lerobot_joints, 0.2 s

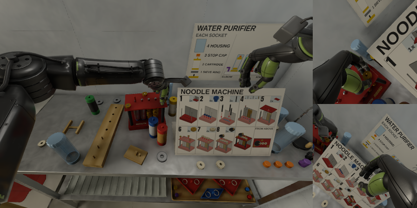R joints 128 68 -95 119 92 -82 43, 424 -258 1177, 0 0 -100, 98 17 0, 12, tips 15 33 124, 24 60 126, 7 61 125, -10 40 66, -22 39 59. L joints 102 16 -104 89 67 -62 70, 559 -22 998, 0 -1 -100, -97 23 0, 16, tips 15 -30 124, 24 -62 125, 6 -61 125, -11 -43 56, -22 -42 51. Torso joints 428. Base. Head 1 43. Camera 106 0 1402, 73 2 -69, 2 -100 0
{"right_j1.pos": 127.8, "right_j2.pos": 67.6, "right_j3.pos": -94.7, "right_j4.pos": 119.2, "right_j5.pos": 92.1, "right_j6.pos": -82.0, "right_j7.pos": 43.1, "right_grip.pos": 13, "right_thumb_x.pos": 14.8, "right_thumb_y.pos": 33.0, "right_thumb_z.pos": 124.1, "right_index_x.pos": 24.0, "right_index_y.pos": 60.0, "right_index_z.pos": 125.7, "right_middle_x.pos": 6.6, "right_middle_y.pos": 60.5, "right_middle_z.pos": 125.2, "right_ring_x.pos": -10.0, "right_ring_y.pos": 40.1, "right_ring_z.pos": 65.9, "right_little_x.pos": -21.5, "right_little_y.pos": 39.2, "right_little_z.pos": 59.5, "left_j1.pos": 101.9, "left_j2.pos": 15.6, "left_j3.pos": -104.4, "left_j4.pos": 89.0, "left_j5.pos": 66.8, "left_j6.pos": -61.7, "left_j7.pos": 70.0, "left_grip.pos": 17, "left_thumb_x.pos": 14.8, "left_thumb_y.pos": -30.2, "left_thumb_z.pos": 123.8, "left_index_x.pos": 23.9, "left_index_y.pos": -62.2, "left_index_z.pos": 125.2, "left_middle_x.pos": 5.9, "left_middle_y.pos": -60.8, "left_middle_z.pos": 125.1, "left_ring_x.pos": -10.5, "left_ring_y.pos": -42.7, "left_ring_z.pos": 56.1, "left_little_x.pos": -21.9, "left_little_y.pos": -41.7, "left_little_z.pos": 51.2, "t1.pos": 427.8, "forward.pos": 0.0, "left.pos": 0.0, "turn_left.pos": 0.0, "pan.pos": 1.1, "tilt.pos": 43.2}

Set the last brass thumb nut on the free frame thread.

{"right_j1.pos": 127.8, "right_j2.pos": 67.6, "right_j3.pos": -94.7, "right_j4.pos": 119.1, "right_j5.pos": 92.1, "right_j6.pos": -82.0, "right_j7.pos": 43.1, "right_grip.pos": 13, "right_thumb_x.pos": 14.7, "right_thumb_y.pos": 33.0, "right_thumb_z.pos": 124.0, "right_index_x.pos": 24.0, "right_index_y.pos": 60.4, "right_index_z.pos": 125.6, "right_middle_x.pos": 6.6, "right_middle_y.pos": 60.4, "right_middle_z.pos": 125.7, "right_ring_x.pos": -10.1, "right_ring_y.pos": 40.4, "right_ring_z.pos": 66.4, "right_little_x.pos": -20.9, "right_little_y.pos": 38.6, "right_little_z.pos": 59.6, "left_j1.pos": 101.3, "left_j2.pos": 15.5, "left_j3.pos": -104.6, "left_j4.pos": 88.9, "left_j5.pos": 66.2, "left_j6.pos": -61.4, "left_j7.pos": 70.3, "left_grip.pos": 2, "left_thumb_x.pos": 16.7, "left_thumb_y.pos": -49.7, "left_thumb_z.pos": 117.0, "left_index_x.pos": 22.4, "left_index_y.pos": -50.9, "left_index_z.pos": 121.3, "left_middle_x.pos": 5.7, "left_middle_y.pos": -52.9, "left_middle_z.pos": 121.3, "left_ring_x.pos": -10.8, "left_ring_y.pos": -43.1, "left_ring_z.pos": 56.0, "left_little_x.pos": -21.1, "left_little_y.pos": -40.8, "left_little_z.pos": 51.9, "t1.pos": 427.8, "forward.pos": 0.0, "left.pos": -0.2, "turn_left.pos": 0.0, "pan.pos": 1.2, "tilt.pos": 43.2}
